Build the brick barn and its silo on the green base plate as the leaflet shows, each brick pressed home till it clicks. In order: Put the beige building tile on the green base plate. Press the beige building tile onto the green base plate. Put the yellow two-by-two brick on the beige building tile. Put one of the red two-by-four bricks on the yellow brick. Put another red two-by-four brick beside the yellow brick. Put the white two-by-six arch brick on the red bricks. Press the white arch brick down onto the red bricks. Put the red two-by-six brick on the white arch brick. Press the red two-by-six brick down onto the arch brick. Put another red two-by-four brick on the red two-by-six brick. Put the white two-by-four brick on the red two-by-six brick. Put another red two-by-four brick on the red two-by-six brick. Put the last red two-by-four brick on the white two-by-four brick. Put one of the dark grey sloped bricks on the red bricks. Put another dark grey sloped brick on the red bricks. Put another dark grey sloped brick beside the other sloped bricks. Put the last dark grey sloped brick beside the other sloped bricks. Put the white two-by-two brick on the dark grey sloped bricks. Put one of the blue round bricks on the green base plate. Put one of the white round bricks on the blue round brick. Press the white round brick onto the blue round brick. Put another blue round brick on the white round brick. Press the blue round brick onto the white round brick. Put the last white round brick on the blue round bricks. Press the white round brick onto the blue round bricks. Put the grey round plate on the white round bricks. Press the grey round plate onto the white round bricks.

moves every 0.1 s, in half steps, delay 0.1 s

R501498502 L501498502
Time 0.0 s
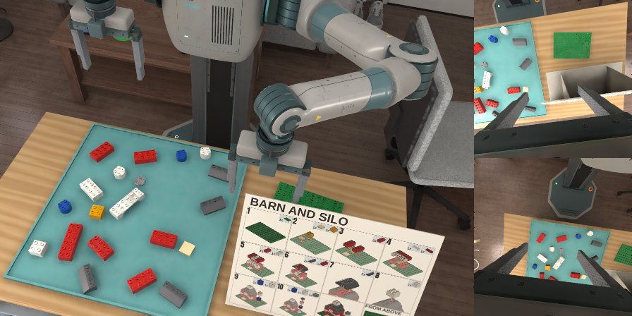C552 R439689462500600500598500478128e360635490 L530704384500600500598500479128e601649429

L502494508
L506490519500498500500
L513482536500494500500
L525474555500490500500
L547468565500488500500
L571468571500486500500
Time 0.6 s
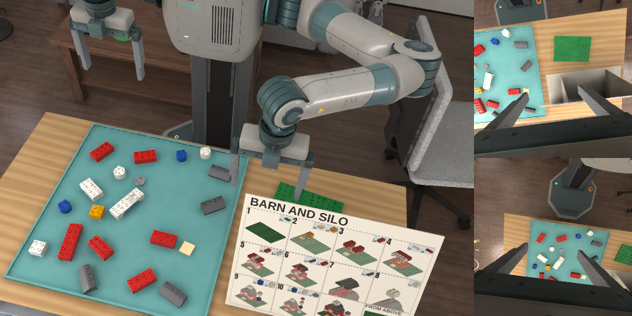C552 R439689462500600500598500478128e360635490 L531703387500600500598500480128e605648431

L585474563500486500500
L588480548500486500500
L577488533502488499500e559504541
L561494519502490499500e542502532
L538496511
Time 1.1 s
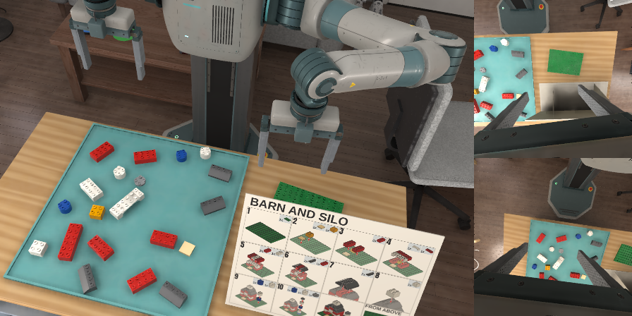C552 R439689462500600500598500478128e360635490 L548697400500600499600500491128e620648441

L519496506
hold
hold
L501498502
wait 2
L500496504
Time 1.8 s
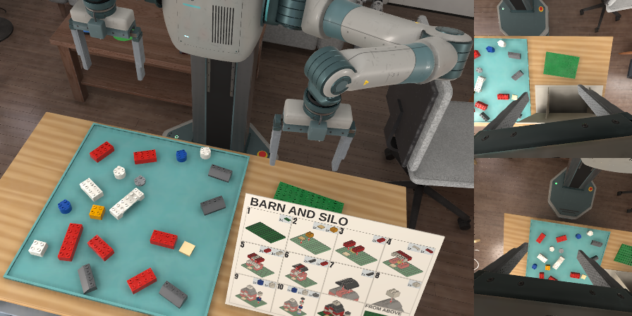C552 R439689462500600500598500478128e360635490 L553697401500600500600500493128e624648444

hold
hold
hold
hold
B499501504
B497502515
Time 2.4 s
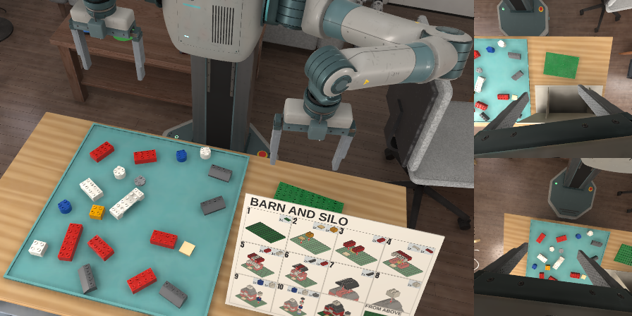C552 R439689462500600500598500478128e360635490 L553697401500600500600500494128e624648444

B494503530
B492505545
B490507556
B488507564
B486507570
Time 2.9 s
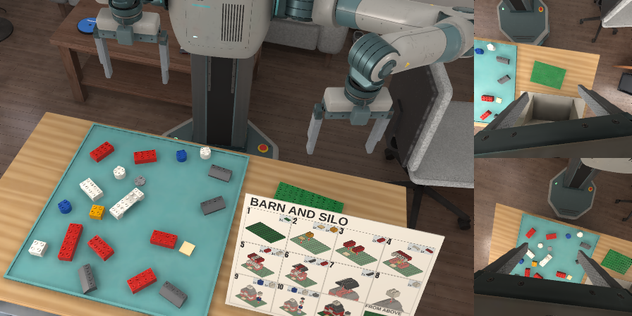C552 R457689457500600500600500493128e372635475 L579697414500600500600500509128e640648464

B486508572
B487508569
B488507563
B490506555
B492505543
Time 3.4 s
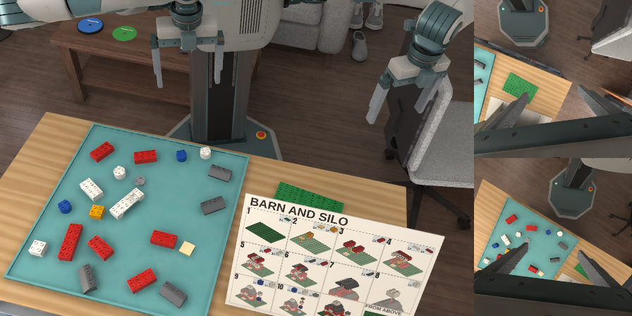C552 R488689456500600500598500519128e401635451 L616697445500600500594500534128e663648508

B495503529
B498501514
hold
hold
hold
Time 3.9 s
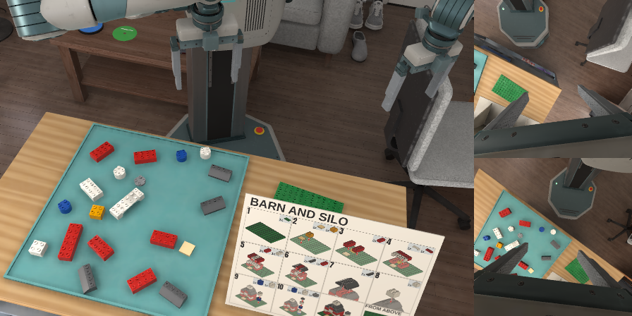C552 R496689456500600500597500526128e413635444 L625697454500600500592500540128e668648525

hold
hold
Re498486508
Re494468519
Re491452530
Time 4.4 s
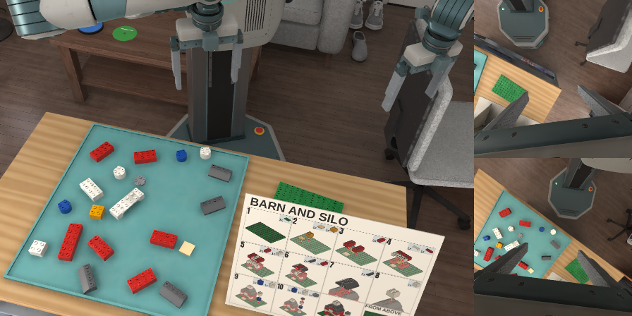C552 R496689456500600500597500526128e413634444 L625697454500600500592500540128e668648525

Re491446534
Re492442536
Re496442539
Re499442539
Re501454531
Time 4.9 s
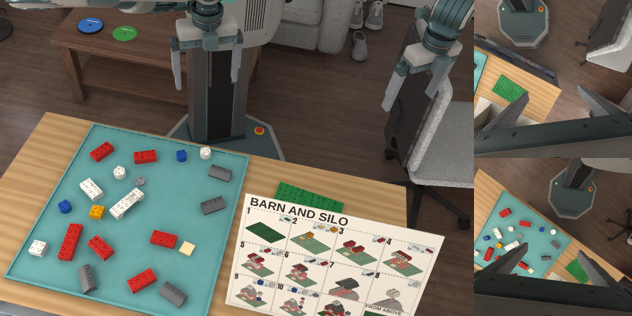C552 R496689456500600500597500526128e411623451 L625697454500600500592500540128e668648525

R498498501 L498498501
hold
hold
hold
hold
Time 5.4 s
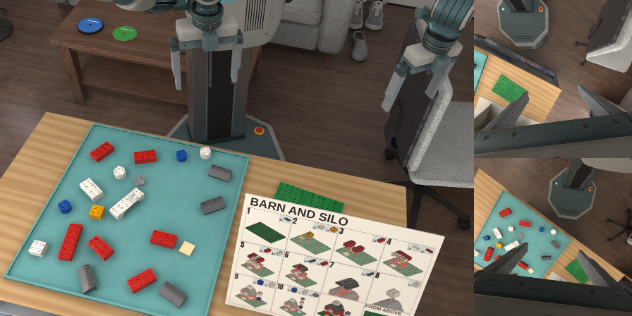C552 R496689456500600500597500526128e411617456 L625697454500600500592500540128e668648525

hold
R498506492500504500500
R495516478500508500460
R492536452500516500460e497524486
R488552429500522500460e496534480
R487568409500526500460e496544472
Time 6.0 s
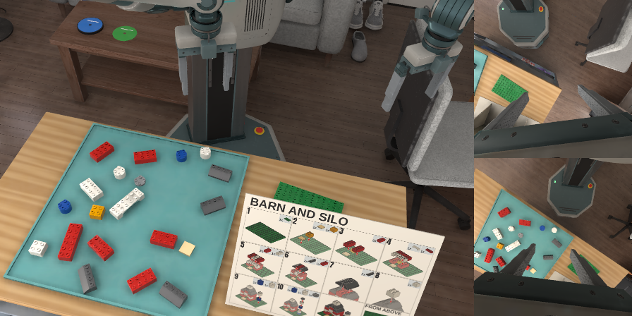C552 R496693451500600501598500520088e411619454 L625697454500600500592500540128e668648525

R484576395500528500460e498552467
R483582389498530501482e501554465
R483584386497532499500e506554465
R483584386497532499500e510550467
R483582386497532499500e514550467
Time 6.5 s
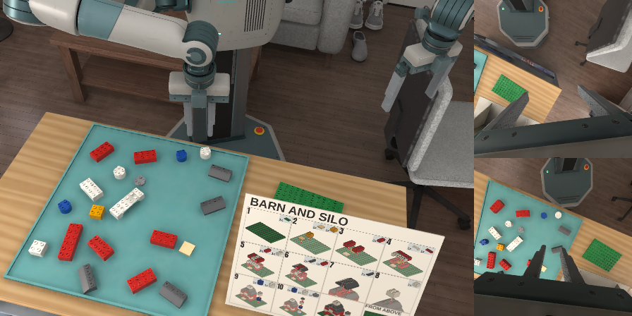C552 R493709429500600501600500499038e411629448 L625697454500600500592500540128e668648525

R483582386497532499500
R483584386497532499500
R484586388496532500500
R484588391496532502500
R484590392496530502500
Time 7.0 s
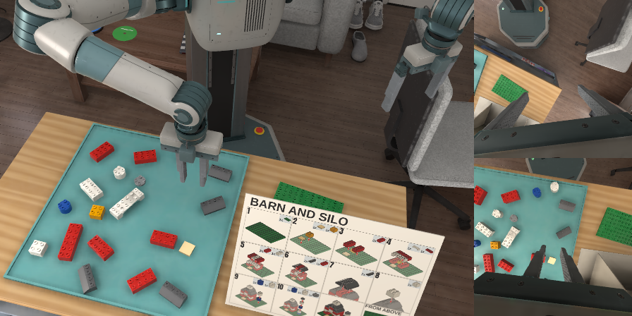C552 R490727405500600501597500476038e414640441 L625697454500600500592500540128e668648525

R485594397497530499500e542560464
R488598406497524499500e544558467
R490596419497518499500e542564468
R493586442497510499500e534558475
R495572466
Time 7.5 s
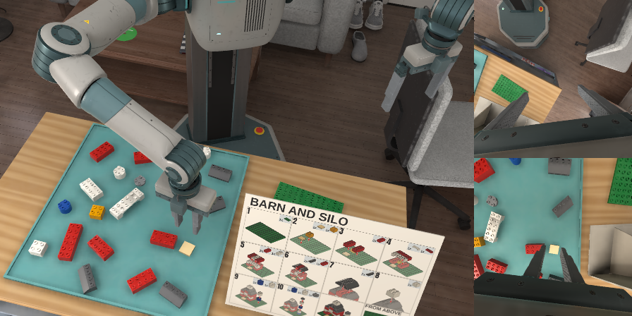C552 R488747385500600501591501459038e422652434 L625697454500600500592500540128e668648525

R499552485
R500534496
R500518500
hold
hold
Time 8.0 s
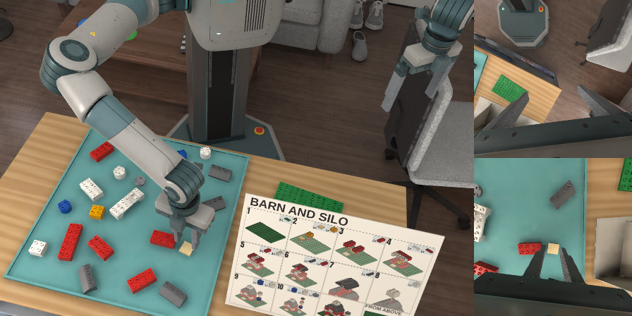C552 R488757382500600500591500458038e425659432 L625697454500600500592500540128e668648525

hold
hold
hold
hold
R499496503
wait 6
R500510500500502500500
R502524499498502501500
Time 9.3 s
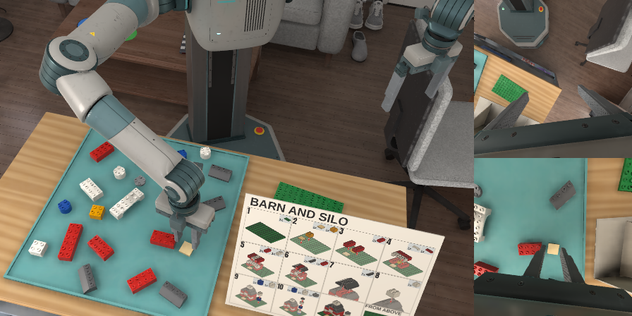C552 R488757382500600500591500458038e425659432 L625697454500600500592500540128e668648525

R502536499
R501538502
R498530501
R499520503
R499512503
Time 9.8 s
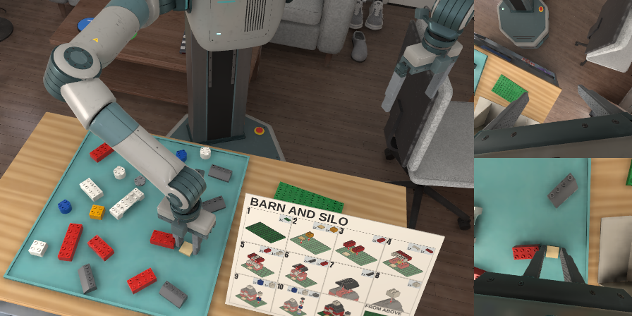C552 R488763382500600500590500457038e426662431 L625697454500600500592500540128e668648525

hold
hold
R498500501500500500497
hold
R498500501500500500497
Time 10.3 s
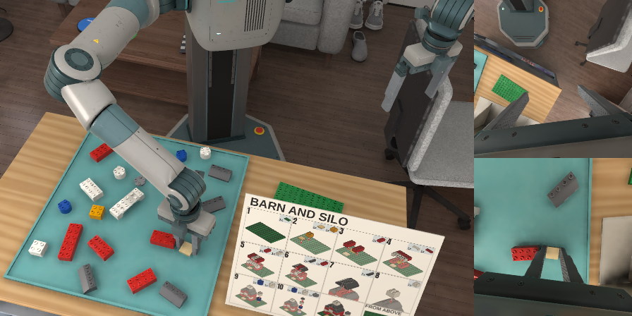C552 R488764382500600500590500457035e426663431 L625697454500600500592500540128e668648525

hold
R498500501500500500497
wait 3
R498488501
R499470503
R501438511
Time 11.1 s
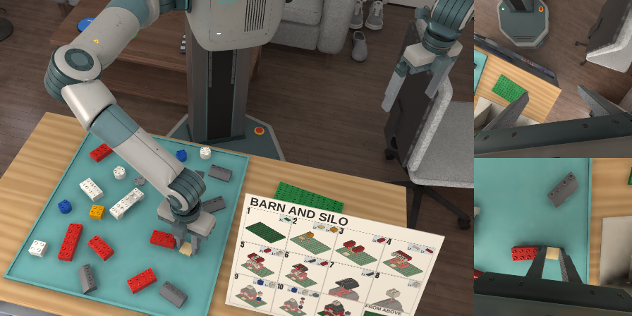C552 R488764382500600500590500457031e426663431 L625697454500600500592500540128e668648525

R504412525e489446513
R514412559
R527428592500498500500
R549452615
R569472617
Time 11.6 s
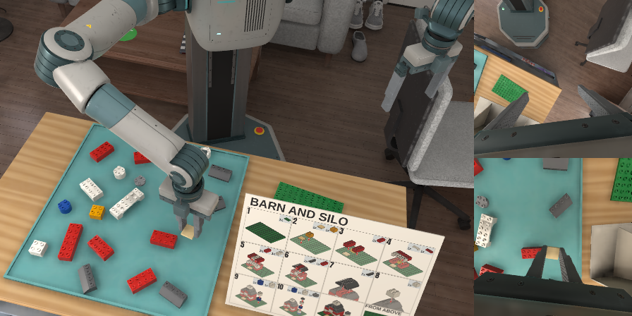C552 R490750389500600499591500458031e423653434 L625697454500600500592500540128e668648525

R592486605502496499500e553476489
R610494588e581482481
R626500563503496501500e607490476
R635502543502496499500e623500474
R641504521502496499500
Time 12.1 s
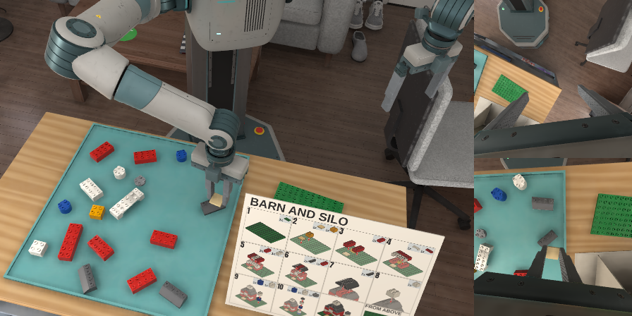C552 R509746409500600499591500460031e433647433 L625697454500600500592500540128e668648525

R642504505500496500500
R643508490500496500500
R640516481499496498500
R632528474
R614542472499498498500e622556502
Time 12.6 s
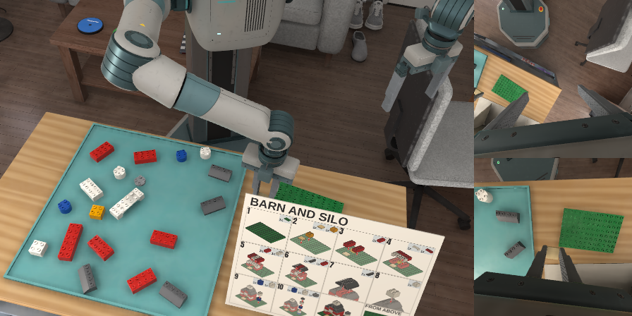C552 R539748410499600500593501462031e461651429 L625697454500600500592500540128e668648525

R582552478e593554504
R549556485
R520546491
R504532495
R499516498
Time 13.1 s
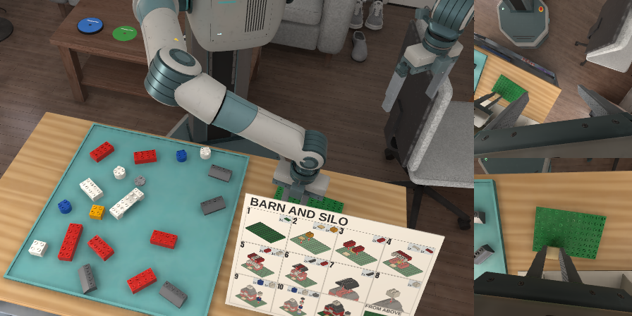C552 R556758406499600501593501463031e479661429 L625697454500600500592500540128e668648525

hold
hold
R496500502
hold
hold
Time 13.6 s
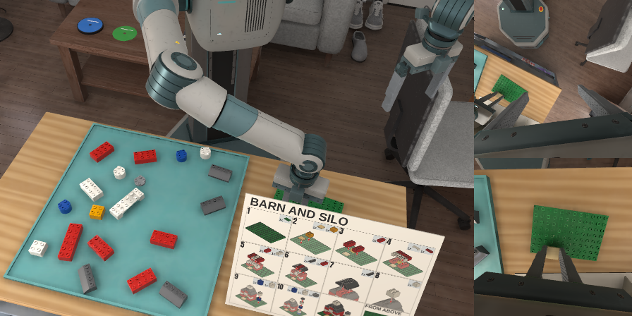C552 R556761406499600500593500463031e480662429 L625697454500600500592500540128e668648525

hold
hold
hold
R496498502
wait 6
R501502502502498499500
R503506501504498498500
R504512503
R501514502
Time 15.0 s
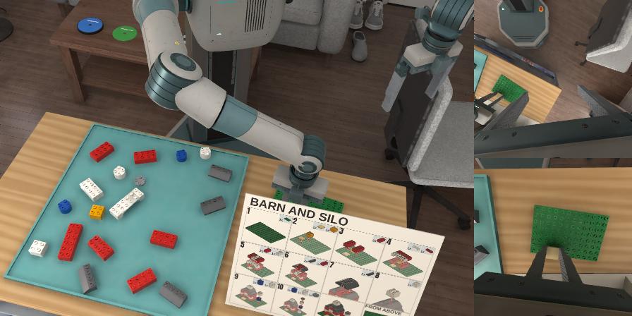C552 R556761406500600501593500464031e479663429 L625697454500600500592500540128e668648525

R499510503
hold
hold
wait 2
R496498502
R498496501500498500510
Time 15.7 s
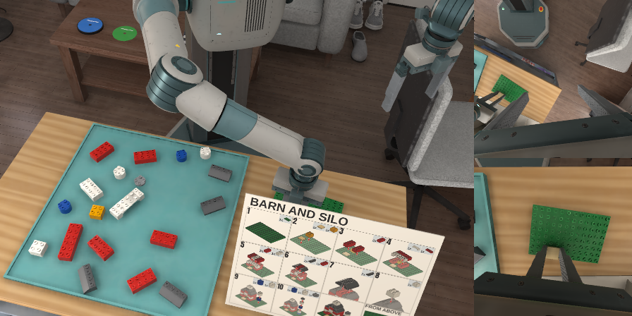C552 R556763406500600501593500464031e480664429 L625697454500600500592500540128e668648525

hold
R498496501
hold
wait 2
R498488501
R498482501
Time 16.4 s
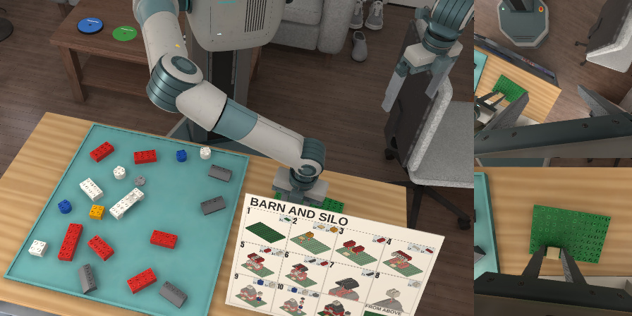C552 R556763406500600501594500465041e480664429 L625697454500600500592500540128e668648525

R495482496
R493488492498500501500
R493494492
hold
hold
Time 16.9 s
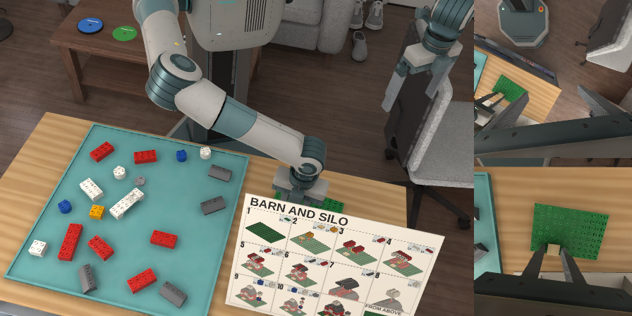C552 R556761405500600501594500465041e479663429 L625697454500600500592500540128e668648525

R498498501497500499471
hold
hold
R496498502500500500500
R496500502
R498506501
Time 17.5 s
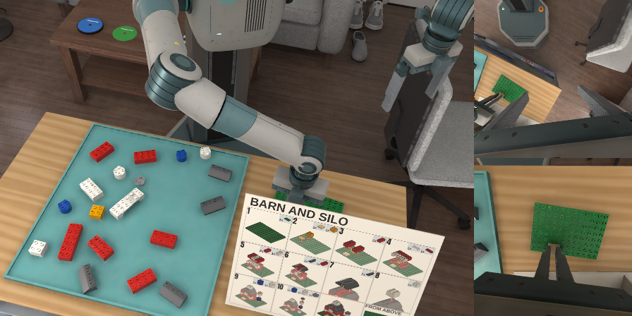C552 R556760405500600500594500465012e479663429 L625697454500600500592500540128e668648525

R498514501
R498522501
R498524501
R498524501
hold
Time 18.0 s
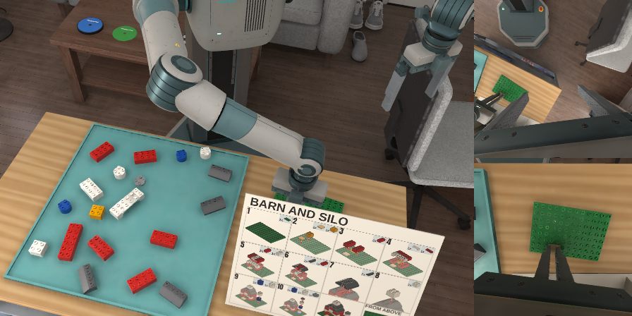C552 R556763405500600500594500465012e480664429 L625696455500600500592500540128e668648525

hold
R496506502
R495490503
R481462506500504500500
R459432513500508500533e459446500
R427420521499516498500
